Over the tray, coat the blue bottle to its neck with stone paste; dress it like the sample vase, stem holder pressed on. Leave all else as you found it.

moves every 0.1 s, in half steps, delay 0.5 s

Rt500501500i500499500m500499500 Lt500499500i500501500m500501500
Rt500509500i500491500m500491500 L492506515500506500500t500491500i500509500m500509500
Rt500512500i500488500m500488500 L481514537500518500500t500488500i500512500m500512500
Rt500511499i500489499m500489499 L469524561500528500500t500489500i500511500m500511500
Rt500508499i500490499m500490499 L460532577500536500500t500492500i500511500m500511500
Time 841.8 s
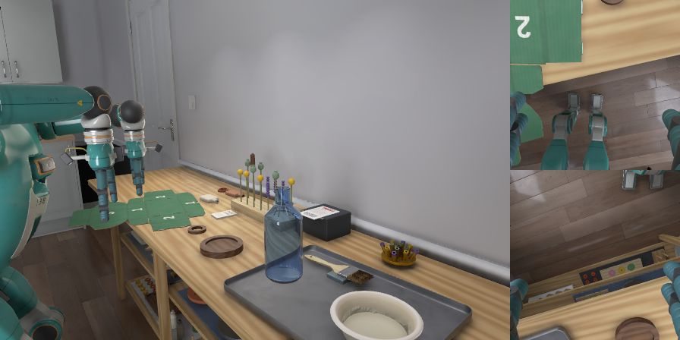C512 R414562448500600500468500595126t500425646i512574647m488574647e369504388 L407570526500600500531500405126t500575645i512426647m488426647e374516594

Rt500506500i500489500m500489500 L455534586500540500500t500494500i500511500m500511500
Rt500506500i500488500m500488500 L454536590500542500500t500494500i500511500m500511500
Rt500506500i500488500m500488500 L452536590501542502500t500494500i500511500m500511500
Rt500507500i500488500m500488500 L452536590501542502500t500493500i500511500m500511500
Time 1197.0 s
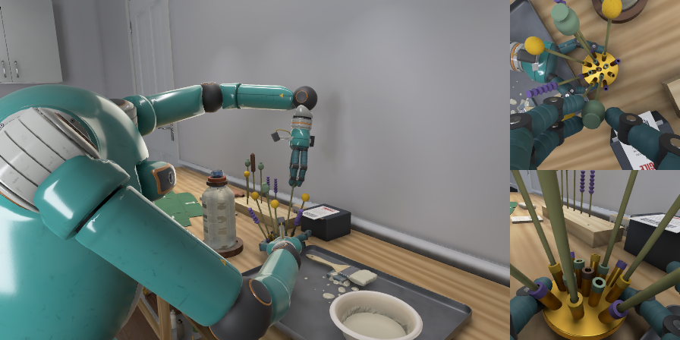C512 R519605489507522597599485496086t500449648i512576646m488528647e494576363 L529562498485597483492516598020t500518644i512482646m488482646e466501533

L499484504
L500478498
L504478491
L503484476
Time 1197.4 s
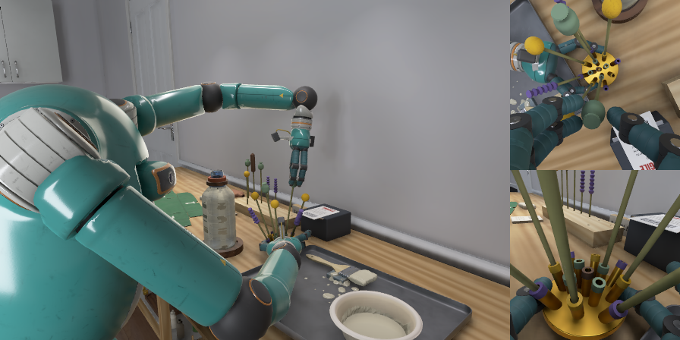C512 R519605489507522597599485496086t500449648i512576646m488528647e494576363 L529562498485597483492516598023t500520646i512481646m488481646e466501533

L503492468
L501500478
L500506492
L496514499
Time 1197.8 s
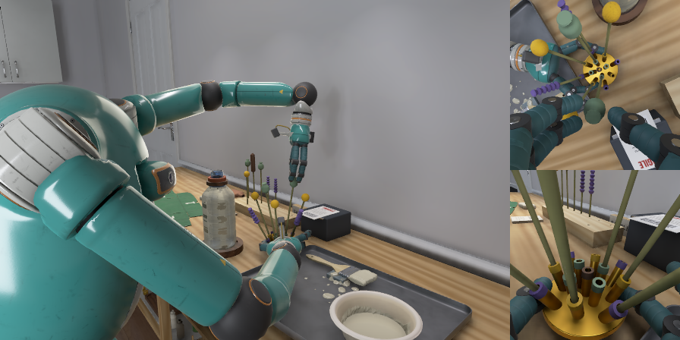C512 R519605489507522597599485496086t500449648i512576646m488528647e494576363 L529558498485597483492516598024t500521645i512480646m488480646e466500533

L496518499
L498518500
L499516498t500499500
hold
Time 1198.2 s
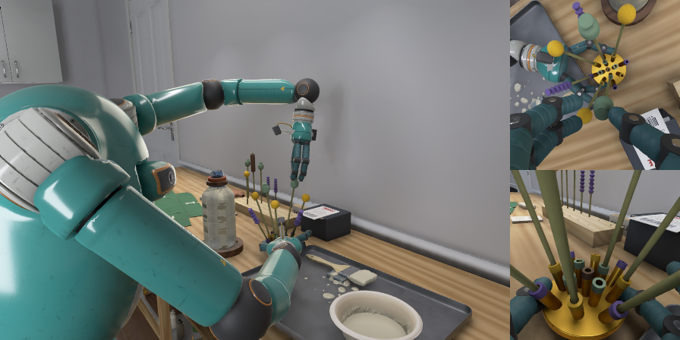C512 R519605489507522597599485496086t500449648i512576646m488528647e494576363 L529557493485597483492516598024t500521646i512480646m488480646e468499531

hold
hold
hold
hold
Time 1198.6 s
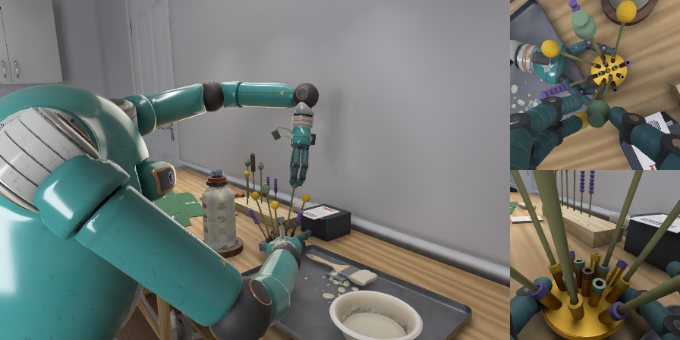C512 R519605489507522597599485496086t500449648i512576646m488528647e494576363 L528561493485597483492516598024t500522646i512480646m488480646e468501532

L499500514t500498499
L499498529
L501490533
L502482527t500500501
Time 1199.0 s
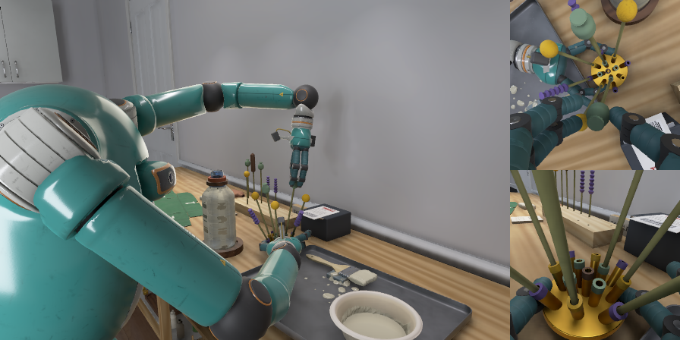C512 R519605489507522597599485496086t500449648i512576646m488528647e494576363 L528561493485597483492516598025t500522646i512480646m488480646e468501532

L502472517
L504466507t500501500
L505472495
L504486482500500500500
